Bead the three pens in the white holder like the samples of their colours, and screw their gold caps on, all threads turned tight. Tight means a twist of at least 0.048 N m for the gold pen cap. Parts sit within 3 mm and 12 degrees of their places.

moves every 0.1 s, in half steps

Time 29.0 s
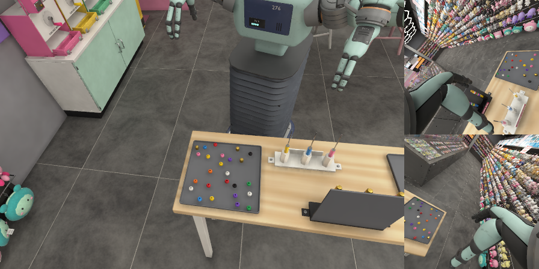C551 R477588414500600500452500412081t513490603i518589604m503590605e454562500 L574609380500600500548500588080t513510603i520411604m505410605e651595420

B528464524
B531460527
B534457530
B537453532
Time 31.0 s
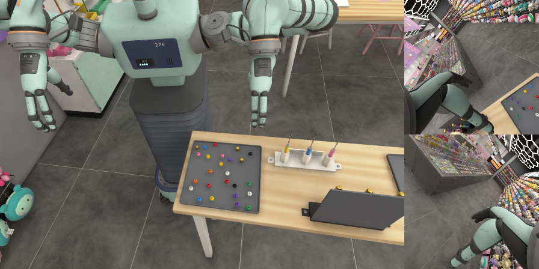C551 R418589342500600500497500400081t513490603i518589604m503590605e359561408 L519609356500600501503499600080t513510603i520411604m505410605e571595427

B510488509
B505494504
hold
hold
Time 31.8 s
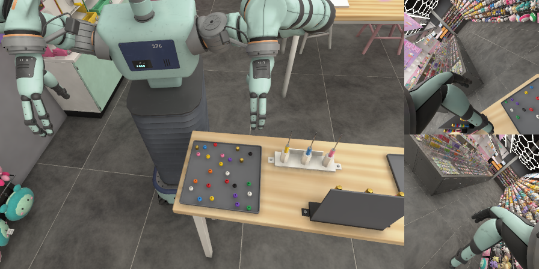C551 R418588340500600500499500400081t513490603i518589604m503590605e357561404 L519609355500600501501499600080t513510603i520411604m505410605e568595426

hold
hold
hold
L489502510503498501500
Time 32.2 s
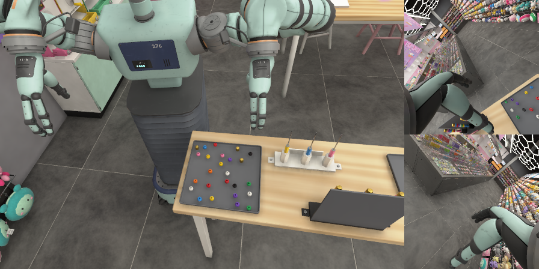C551 R418588341500600500499500400081t513490603i518589604m503590605e357561404 L519609355500600501501499600080t513510603i520411604m505410605e568595427

L473512526507496501500e497510484
L456522547511492499500e495524471
R496498502 L449528566511488499500e495534467
L455530574505486497500e494544463
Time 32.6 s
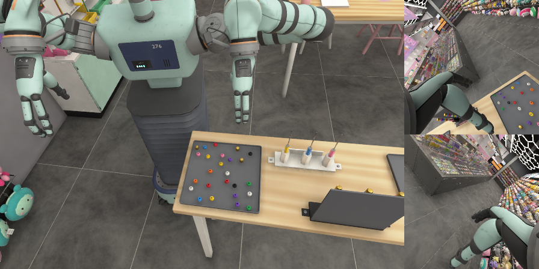C551 R418589340500600500499500400081t513490603i518589604m503590605e357561404 L511614365500600507496493600080t513510603i520411604m505410605e567599422

L467528571498484496500e495548465
L479522559493484499500e493548470
L489514543489488501500e495542480
L494506525492492502500e496528486
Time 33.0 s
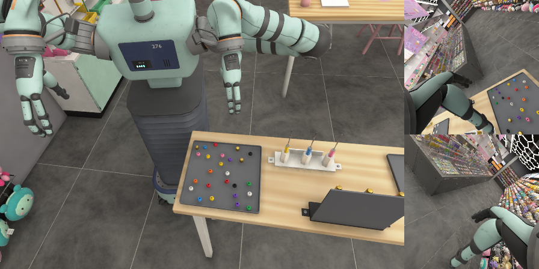C551 R418588340500600500499500400081t513490603i518589604m503590605e357561404 L506619377500600501485499599080t513510603i520411604m505410605e567609417

L497500512e496512491
hold
hold
hold
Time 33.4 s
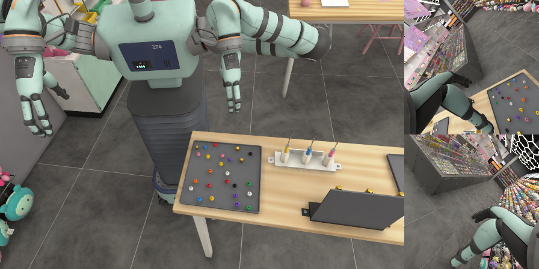C551 R418588340500600500499500400081t513490603i518589604m503590605e357561404 L506620378500600500483499599080t513510603i520411604m505410605e567610417

hold
hold
L497496504
L496494506
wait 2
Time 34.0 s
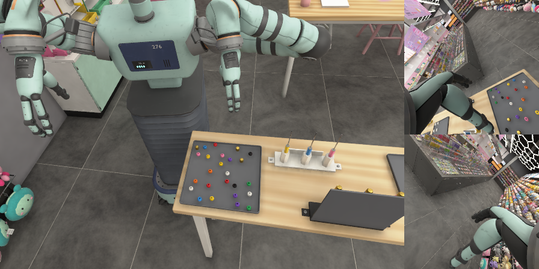C551 R418588340500600500499500400081t513490603i518589604m503590605e357561404 L506619378500600500483500599080t513510603i520411604m505410605e567609417

hold
Le501492506
Le508476521
Le509468529
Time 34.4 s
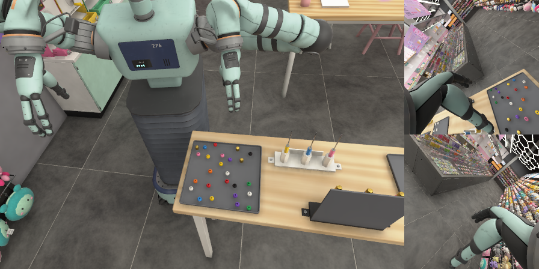C551 R418589340500600500499500400081t513490603i518589604m503590605e357561404 L506620379500600501483499599080t513510603i520411604m505410605e567606419

Le507462534
Le505466529
hold
hold
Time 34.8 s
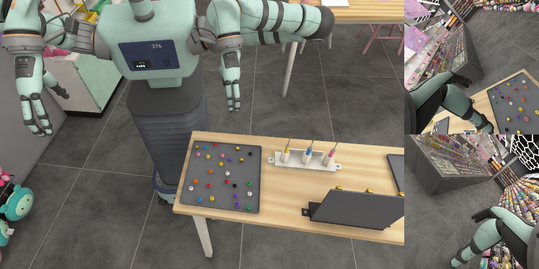C551 R418588340500600500499500400081t513490603i518589604m503590605e357561404 L506619378500600500483499599080t513510603i520411604m505410605e569600425

hold
hold
L507516488499500498500t500497501i500506501m500503500
L516536473497498499500t500492501i500512501m500509500
L522556458t500489501i500514501m500512500
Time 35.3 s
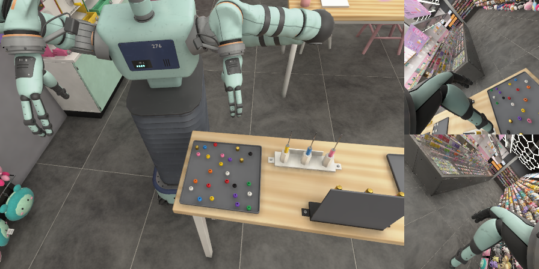C551 R418588340500600500499500400081t513490603i518589604m503590605e357561404 L508624375500600500483500598080t513508604i520417605m505414605e569603425

L523570449499498498500t500488500i500512500m500512500
L518578445499496498500t500489500i500511500m500512500
L511580444t500489500i500511500m500512500e489588472
L505582445499496498500t500487500i500511500m500512500e484594470
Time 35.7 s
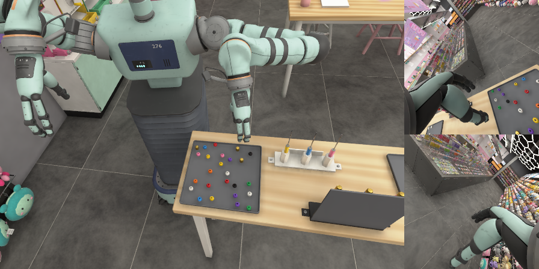C551 R418588340500600500499500400081t513490603i518589604m503590605e357561404 L512641363500600500481500598051t513494605i520432606m505429605e569619421

L499584447497494499500t500488500i500512500m500512500e476592472
L495586452t500489500i500508500m500512500e472590478
L489586454499496498500t500490500i500506500m500505500e469586481
L487588458500496500500t500497500i500504500m500505500e466578485
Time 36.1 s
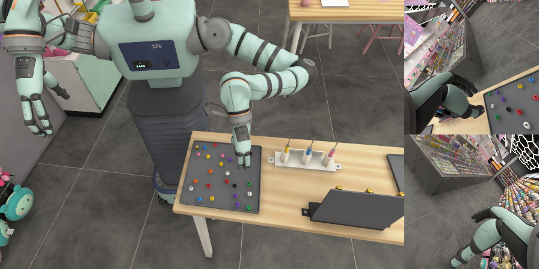C551 R418588340500600500499500400081t513490603i518589604m503590605e357561404 L511660351500600500477500597026t513481605i520443606m505442605e564638417

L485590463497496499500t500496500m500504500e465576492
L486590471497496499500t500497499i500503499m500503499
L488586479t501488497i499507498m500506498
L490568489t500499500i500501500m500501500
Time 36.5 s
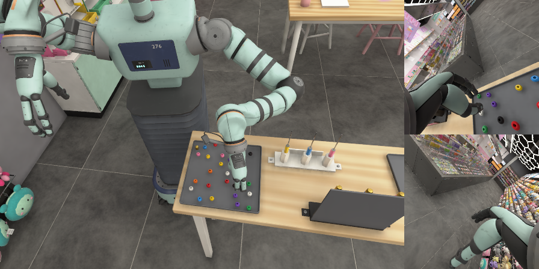C551 R418588340500600500499500400081t513490603i518589604m503590605e357561404 L509680344500600500475500597016t513475604i520447605m505446605e557652416

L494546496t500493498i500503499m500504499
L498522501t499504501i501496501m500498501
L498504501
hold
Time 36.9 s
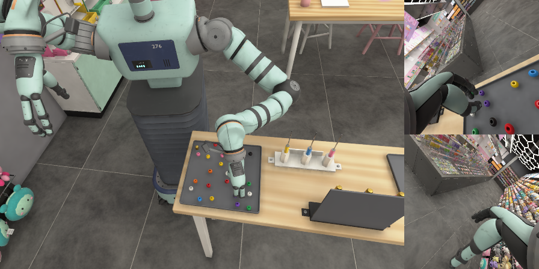C551 R418588340500600500499500400081t513490603i518589604m503590605e357561404 L509687344500600500475500597012t513473603i520448605m505447605e556656418

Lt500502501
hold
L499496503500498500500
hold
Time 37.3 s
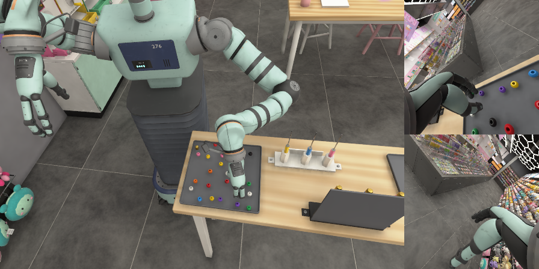C551 R418588340500600500499500400081t513490603i518589604m503590605e357561404 L509687344500600500474500597018t512476605i520445605m505446605e556656418

hold
hold
L498496501
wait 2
L482490500500504500500
L464484495500508500500
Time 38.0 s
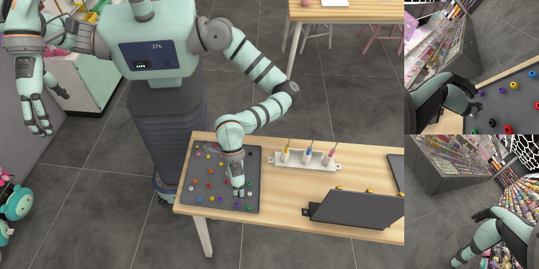C551 R418588340500600500499500400081t513490603i518589604m503590605e357561404 L507687343500600500475500597018t512476605i520445605m505446605e555656417

L451486490500510500500
L447490490500510500500
L459500493500508500500
L477510498
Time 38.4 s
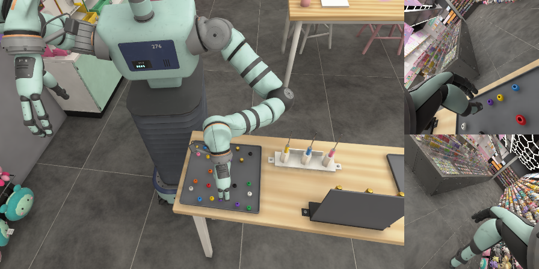C551 R418588340500600500499500400081t513490603i518589604m503590605e357561404 L497686341500600500482500598018t512476605i520445605m505446605e549658411

L489508501498502501500
hold
hold
hold
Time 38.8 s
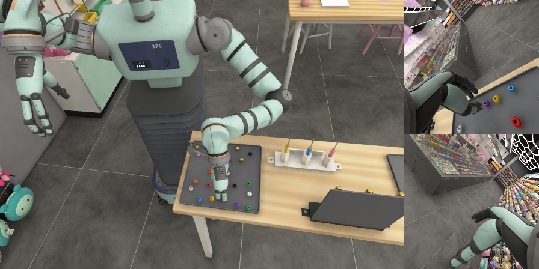C551 R418588340500600500499500400081t513490603i518589604m503590605e357561404 L496687341500600499483501598018t512476605i520445605m505446605e549659411

hold
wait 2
L499520503500504500500
L499542503500510500500
L501542502500512500500
